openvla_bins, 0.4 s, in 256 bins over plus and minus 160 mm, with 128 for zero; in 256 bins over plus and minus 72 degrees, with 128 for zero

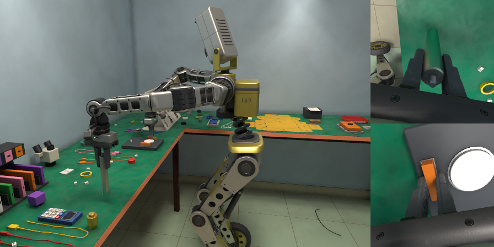R -200 77 1640, 1 97 26, -21 26 -94, 13. L -295 147 988, 1 97 26, -93 -9 36, 24. Base. Camera 540, -1 -97 -26

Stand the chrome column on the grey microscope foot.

128 128 128 128 128 128 60 128 128 128 128 128 128 2 128 128 128
